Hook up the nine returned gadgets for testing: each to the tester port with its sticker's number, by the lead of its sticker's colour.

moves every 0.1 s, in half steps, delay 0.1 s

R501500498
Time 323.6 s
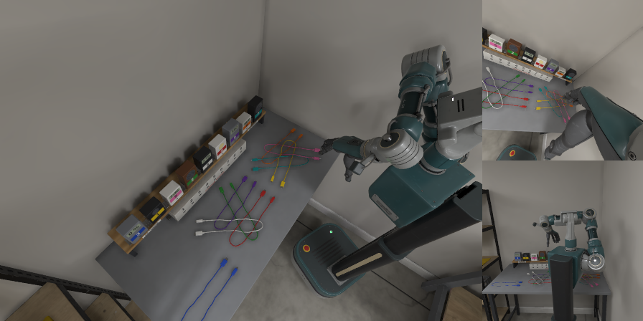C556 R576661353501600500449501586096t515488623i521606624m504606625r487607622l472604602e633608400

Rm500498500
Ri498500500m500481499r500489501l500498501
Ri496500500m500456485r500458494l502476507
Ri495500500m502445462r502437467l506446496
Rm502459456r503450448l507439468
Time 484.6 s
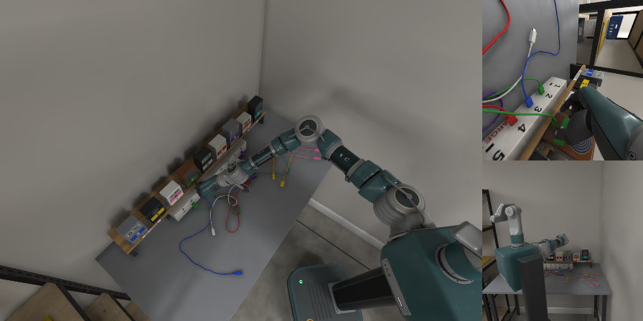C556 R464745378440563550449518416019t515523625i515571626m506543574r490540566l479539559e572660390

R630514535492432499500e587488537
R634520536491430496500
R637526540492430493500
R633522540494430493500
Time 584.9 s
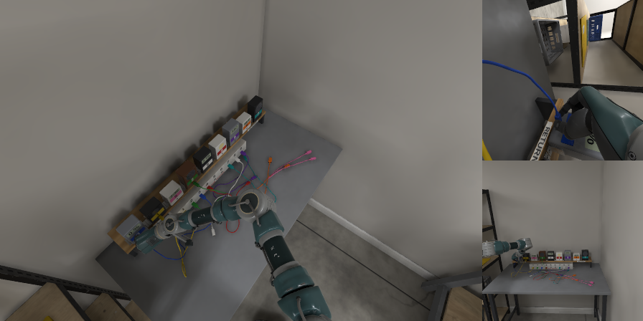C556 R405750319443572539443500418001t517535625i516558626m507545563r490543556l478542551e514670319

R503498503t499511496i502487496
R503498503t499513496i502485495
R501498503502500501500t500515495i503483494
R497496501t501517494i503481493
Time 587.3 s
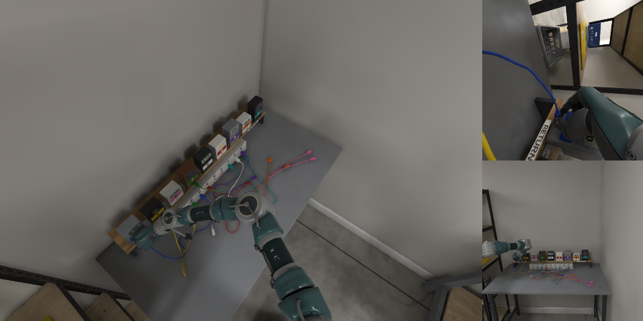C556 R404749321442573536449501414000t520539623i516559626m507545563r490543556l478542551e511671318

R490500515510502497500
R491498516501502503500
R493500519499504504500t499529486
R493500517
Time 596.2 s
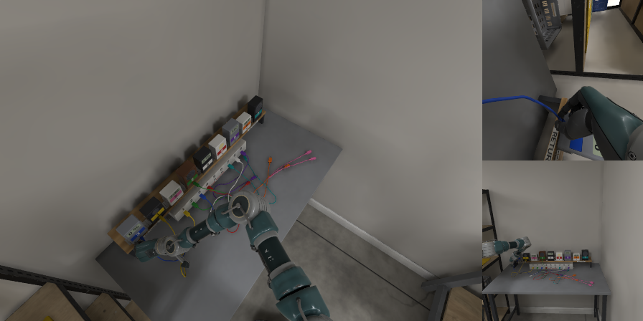C556 R406754315452567557423500436000t515534625i516554626m506544574r490540566l479539560e509668317

Ri501496498m500500497r500500497
Rt500507498i501494498m500500497l501500497
Rt500506499m500500497r500500497
Rm500500497r500500497l501501498
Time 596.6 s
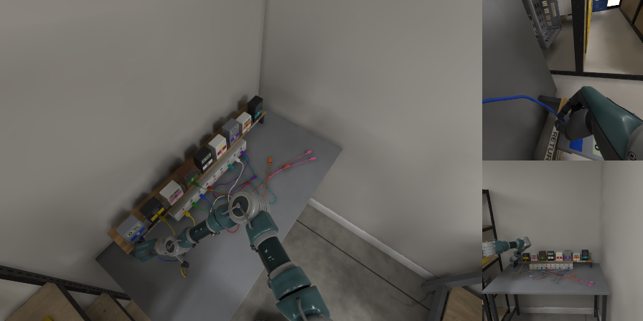C556 R406754316452567557423500436000t515536624i516554625m506544571r490540563l479539557e509668317

Rm500500497r500500497l500500498
hold
Rm500500497r500501498l500500498
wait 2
R503496499501496498500t500508498i501492498r500501499l500501499
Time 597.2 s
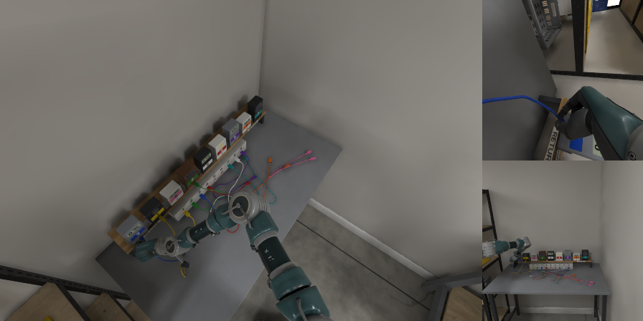C556 R406754315452567557423500436000t515536624i516554625m506544566r490541559l479540554e509668317

R504494500501492498500i501491497m500501498r500501498
R506490500500490500500t501509498l500501498
R506490502498490499500t501512496i502488495m500501498r500501498
R505490504497488497500t501511496i502490496
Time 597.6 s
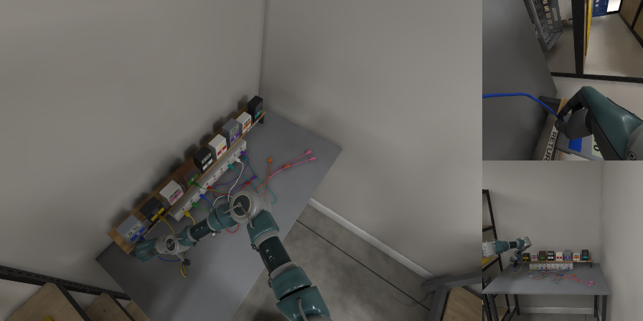C556 R406753316450568554427500432000t516536625i516553625m506545564r490542557l478541552e511668318

R505488504499486497500t500513496i502488496r499501499l500501499
R505486504499486497500t501515495i503486495
R504488506499488497500t501517494i503484493
R502488505498488499500t501519493i503481492
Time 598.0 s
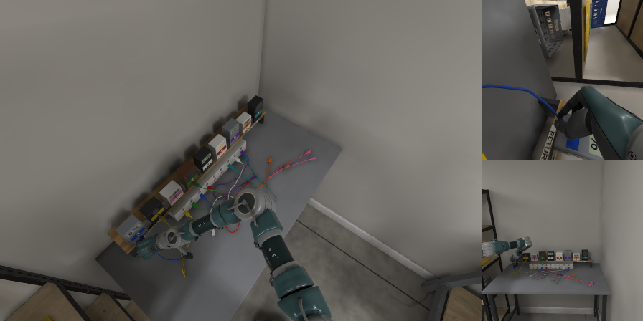C556 R407752316447570548434501425000t516537624i518553626m506545563r490543556l478542551e513667319

R501490503498490499500t500521492i501480491m500500499
R501494503
hold
hold
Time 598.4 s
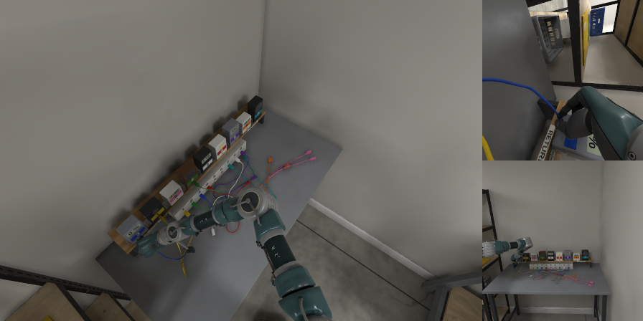C556 R408751317445571544438500421000t516537624i517553626m506545563r490543556l478542551e515668319

hold
R496496505t503529487i505471485m500500501
R494494510t503532484i506468481
R491494512502500501500t503533484
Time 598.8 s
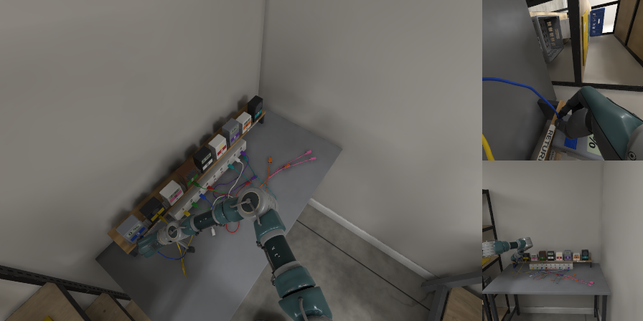C556 R408751317445571543439500421000t516537624i517552626m506545563r490543556l478542551e515668319

R490494515i506468481
R489494517m500500499
R489494517
R487494516
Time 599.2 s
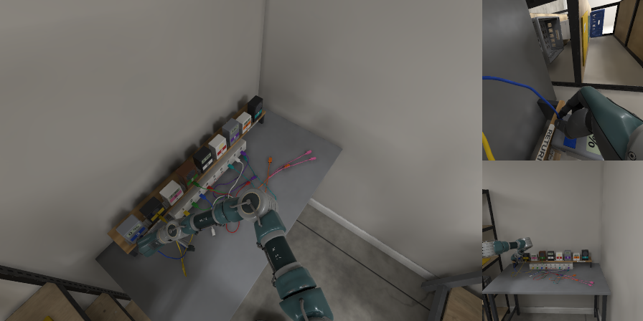C556 R408750317445572543439501420000t517537624i517552625m506545563r490543556l478542551e514668319

R486494518
R486494520
R486496520
hold
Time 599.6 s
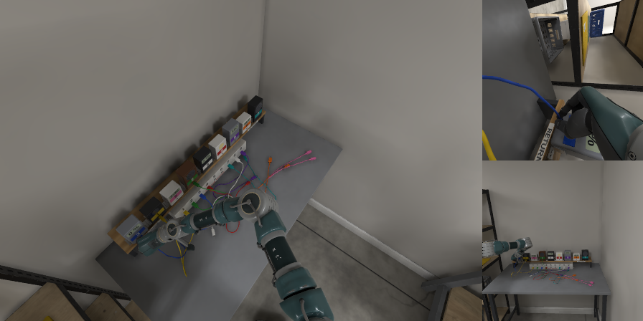C556 R407750318445572543439500420000t516537624i518551625m506545562r490543556l478542551e514669319

R488496514
R487494516
R486494518
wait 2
R497498503502502501500
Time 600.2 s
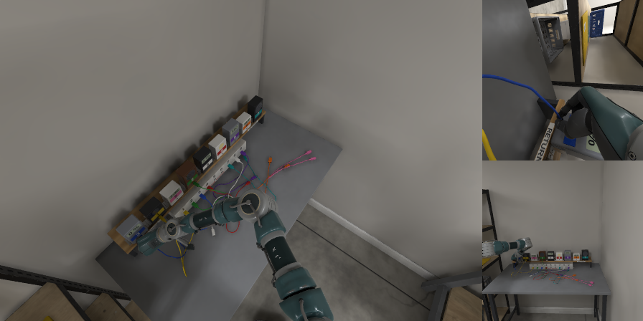C556 R407750318445572542440500420000t516537624i518551625m506545562r490543556l478542551e514669319

R495496507
R494496504501502503500
R498496499503504503500
R500496496
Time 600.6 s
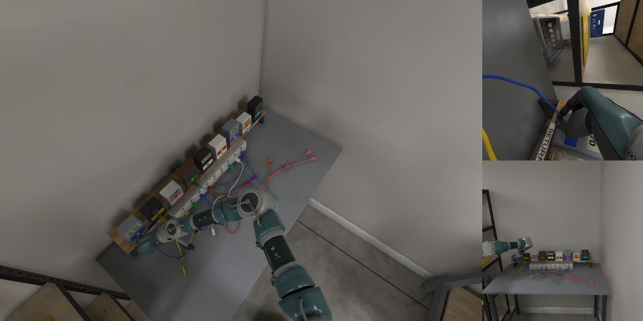C556 R407751318445571543439500421000t515538624i517551625m506545562r490543556l478542551e514669319

R502496494
R502496494
hold
hold
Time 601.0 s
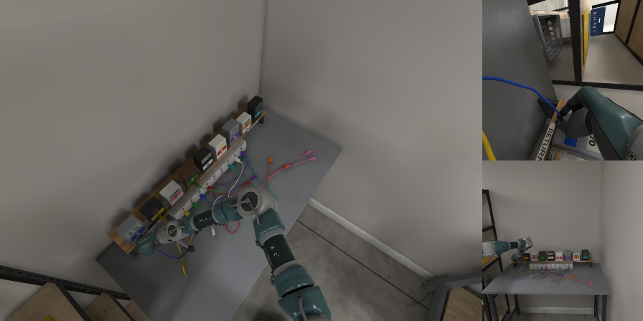C556 R407751318445571544438501422000t515538624i517551625m506545562r490543556l478542551e515668319

hold
Ri506470482
R502496494t503522490i504480489m500499503r500500502l500499501
Rt501502498i500501498m500499506r501497504l501498505
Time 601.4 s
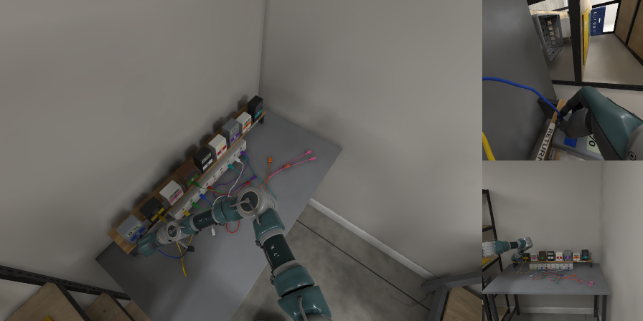C556 R407751318445571544438501422000t515538624i517551625m506545563r490543557l478542551e515668319

Rt500488500i498517500m500500507r500498508
Rt500484501i498520501m500499504
Rt499482502i498522502m500500502l500500502
Rt499493501i499507501m500500502r500500502l500500502
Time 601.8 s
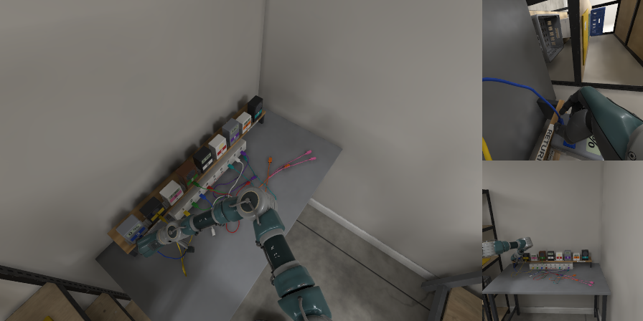C556 R407750317445571544438501421017t515525624i515570625m506544570r490540564l478540556e515668319

Rt500499500m500500502r500500502
Rt500502500i500497500m500500502l500500502
Rm500500502
Rm500500502
Rm500500502l501499501
R504494495
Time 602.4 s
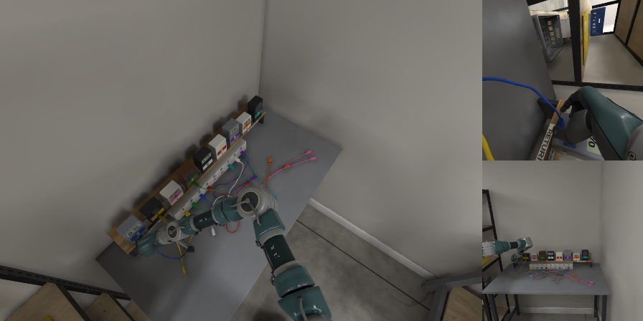C556 R407751317445571544438501421018t515524625i515570625m506544573r490540566l478540559e515668319

R508484490m500500501
R512474481
R511470472
R505470465500498500500
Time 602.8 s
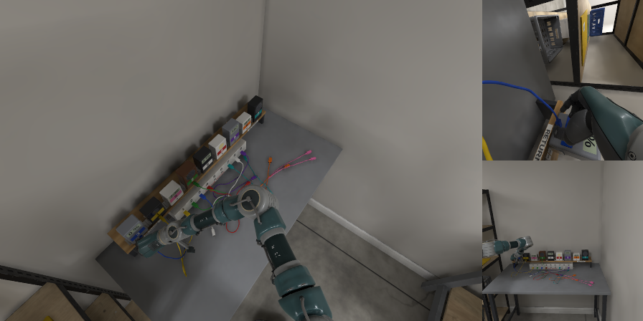C556 R409747315445571544438501421018t515524625i515570625m506544574r490540566l479539559e515663320

R501472464
R500476468499500502500
R501484481
hold
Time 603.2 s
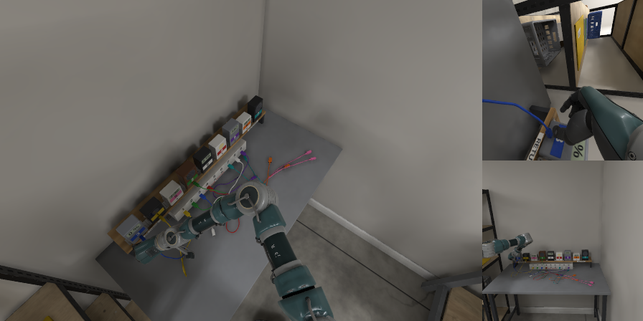C556 R409742309444570544439500421018t515524625i515570625m506544574r490540566l479539559e514658320

hold
hold
R517498485t500499500i500501500
R533498472
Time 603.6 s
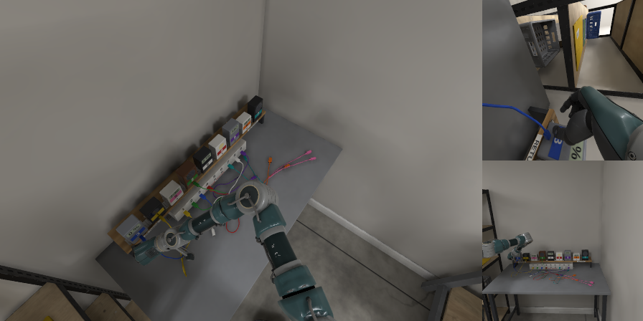C556 R410742308444570544438500421018t515524625i515570625m506544574r490540566l479539559e515657320

R554496457
R566496447
R569496446501500498500i500499500e543500511
R557498454e540512512
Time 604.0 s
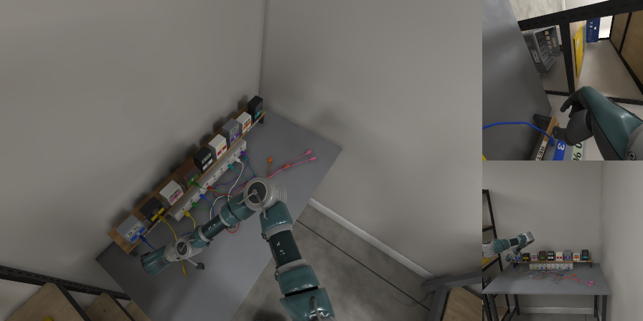C556 R422742298444570544438500421019t515523625i515571626m506544574r490540566l479539559e522656322

R535498473e528510505
Re510504502
hold
hold
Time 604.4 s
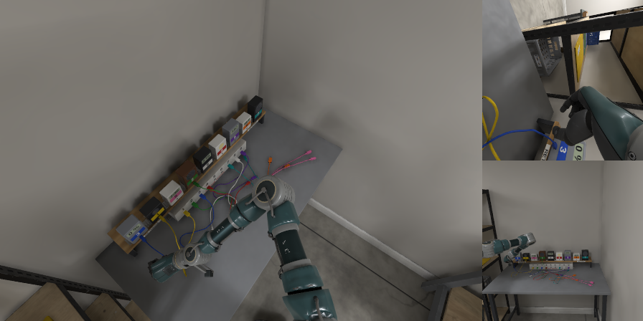C556 R426742295445571544438501421019t515523625i515570626m506544574r490540566l479539559e525657323

R501498496
hold
B500499499
B500495495
B501488489
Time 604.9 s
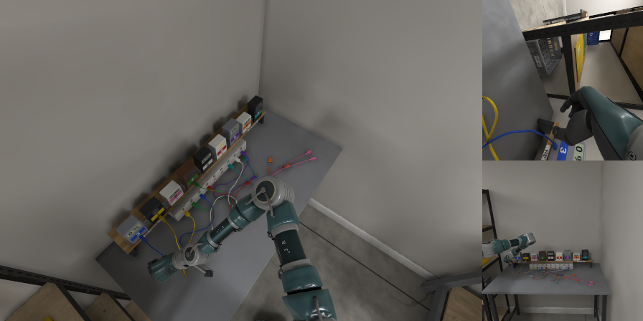C556 R427742295445571544438501421019t515523625i515570626m506544574r490540566l479539559e526657324

B502481483
B502475477
B502470472
B502465468
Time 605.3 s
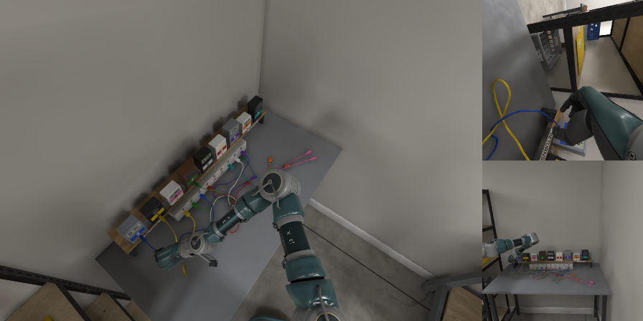C556 R433742310447571547434501425019t515523625i515570626m506544574r490540566l479539559e535657335

B502461464
B502458461
B503455458
B503453456
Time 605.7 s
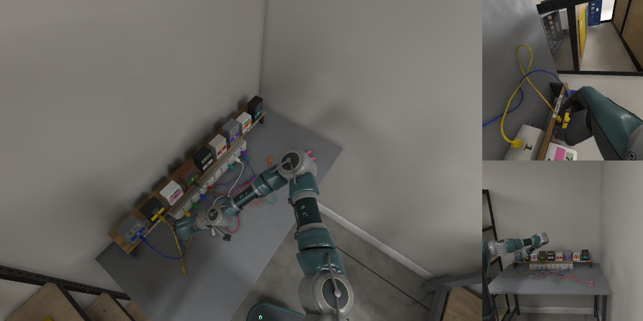C556 R448742339453571552426500432019t515523625i515570626m506544574r490540566l479539559e553657353

B503451454
B502451454
B502451454
B502453456
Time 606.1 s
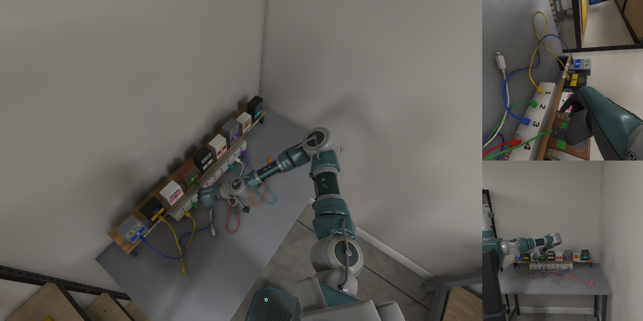C556 R470742373460571558418500443019t515523625i515570626m506544574r490540566l479539559e576657373

B503454457
B503457460
B503460463
B502465467
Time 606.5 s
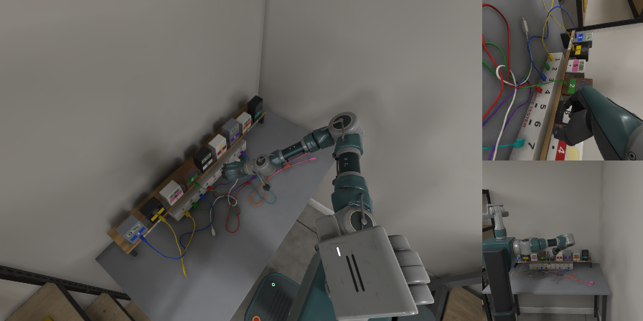C556 R495742401468571563411500454019t515523625i515570626m506544574r490540566l479539559e599657387

B502469471
B502475476
B501480481
B501486487
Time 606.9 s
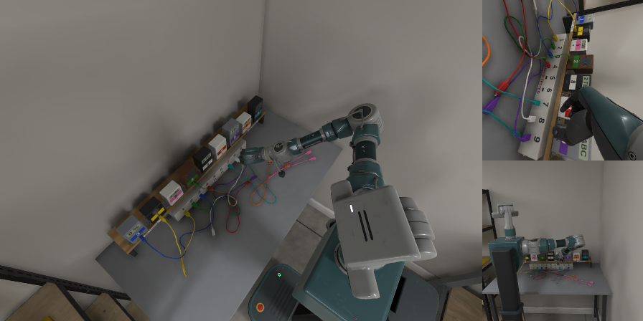C556 R513742417473571565408500461019t515523625i515570626m506544574r490540566l479539559e614657394

B501492493
hold
hold
hold
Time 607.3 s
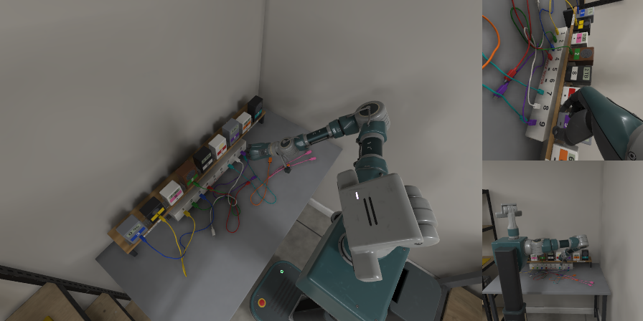C556 R517742421474571566407500463019t515523625i515570626m506544574r490540566l479539559e617657395

hold
hold
hold
hold
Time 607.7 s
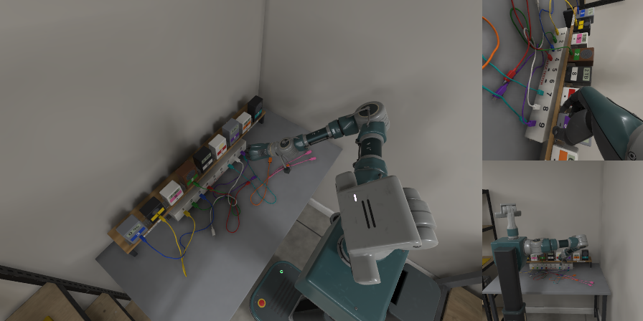C556 R517742421474571566407500463019t515523625i515570626m506544574r490540566l479539559e617657395

hold
R516502502500508500500
R538506509500520500500
R564512517500532500500
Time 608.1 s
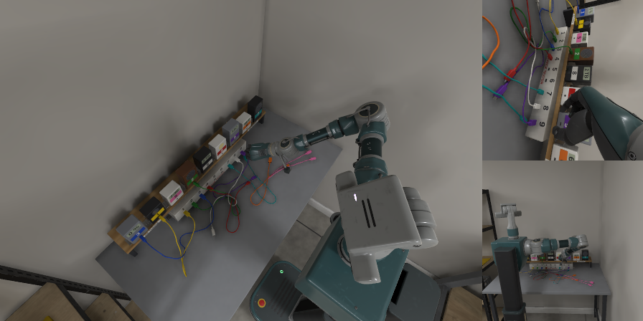C556 R519743422477571567406501467019t515523625i515570626m506544574r490540566l479539559e619657394

R585518525502544501500
R601522532502552501500
R611524536500558500500
R614526539500560500500
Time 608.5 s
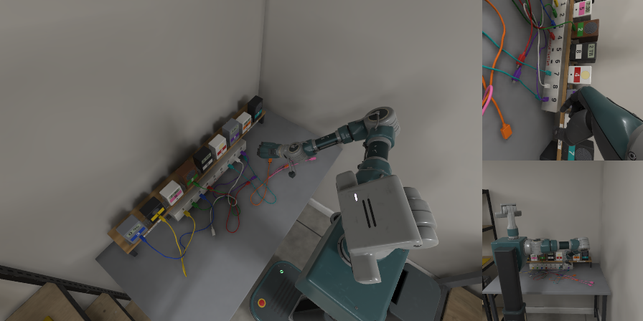C556 R539747428500571571400500500019t515523625i515570626m506544574r490540566l479539559e629660390

R614532539500560500500e526512483
R611536540502558501500
R611540540500558500500
R610540542500558500500
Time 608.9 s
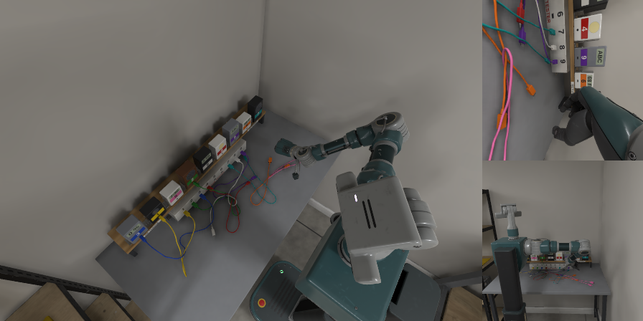C556 R565754436529571564409500542019t515523625i515570626m506544574r490540566l479539559e633662388

R609544539500556500500
R600542536500552500500
R589536531500546500500
R566526524501534498500
